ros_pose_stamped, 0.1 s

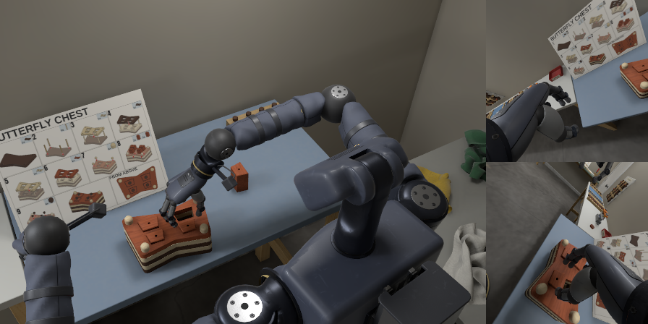R 459 127 126, 0 0 -100, 20 98 0, 51, tips 15 14 125, 24 79 126, 6 79 125, -10 41 63, -22 39 56. L 420 450 252, 0 0 -100, -100 -10 0, 50, tips 15 -14 124, 23 -79 126, 6 -80 125, -10 -41 66, -21 -39 59. Base. Camera -297 500 1147, 57 -42 -71, -58 -81 1
right_pose: {position: {x: 0.4590, y: 0.1269, z: 0.1262}, orientation: {x: -0.100, y: -0.995, z: 0.002, w: 0.001}}
right_gripper: {position: 0.0506}
right_thumb: {thumb_x: 0.0151, thumb_y: 0.0136, thumb_z: 0.1245}
right_index: {index_x: 0.0235, index_y: 0.0791, index_z: 0.1256}
right_middle: {middle_x: 0.0064, middle_y: 0.0792, middle_z: 0.1255}
right_ring: {ring_x: -0.0100, ring_y: 0.0409, ring_z: 0.0627}
right_little: {little_x: -0.0218, little_y: 0.0394, little_z: 0.0565}
left_pose: {position: {x: 0.4203, y: 0.4500, z: 0.2520}, orientation: {x: 0.741, y: -0.671, z: -0.001, w: 0.001}}
left_gripper: {position: 0.0500}
left_thumb: {thumb_x: 0.0150, thumb_y: -0.0144, thumb_z: 0.1243}
left_index: {index_x: 0.0234, index_y: -0.0790, index_z: 0.1255}
left_middle: {middle_x: 0.0059, middle_y: -0.0797, middle_z: 0.1250}
left_ring: {ring_x: -0.0101, ring_y: -0.0407, ring_z: 0.0659}
left_little: {little_x: -0.0212, little_y: -0.0395, little_z: 0.0591}
base: {forward: 0.0000, left: 0.0000, turn_left: 0.000}

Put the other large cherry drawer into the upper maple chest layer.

right_pose: {position: {x: 0.4591, y: 0.1264, z: 0.1260}, orientation: {x: -0.102, y: -0.995, z: 0.002, w: 0.001}}
right_gripper: {position: 0.0513}
right_thumb: {thumb_x: 0.0151, thumb_y: 0.0127, thumb_z: 0.1245}
right_index: {index_x: 0.0235, index_y: 0.0812, index_z: 0.1256}
right_middle: {middle_x: 0.0063, middle_y: 0.0812, middle_z: 0.1255}
right_ring: {ring_x: -0.0100, ring_y: 0.0408, ring_z: 0.0644}
right_little: {little_x: -0.0217, little_y: 0.0398, little_z: 0.0579}
left_pose: {position: {x: 0.4202, y: 0.4500, z: 0.2521}, orientation: {x: 0.741, y: -0.672, z: 0.000, w: 0.000}}
left_gripper: {position: 0.0499}
left_thumb: {thumb_x: 0.0149, thumb_y: -0.0147, thumb_z: 0.1243}
left_index: {index_x: 0.0234, index_y: -0.0792, index_z: 0.1255}
left_middle: {middle_x: 0.0059, middle_y: -0.0798, middle_z: 0.1249}
left_ring: {ring_x: -0.0102, ring_y: -0.0407, ring_z: 0.0659}
left_little: {little_x: -0.0209, little_y: -0.0397, little_z: 0.0592}
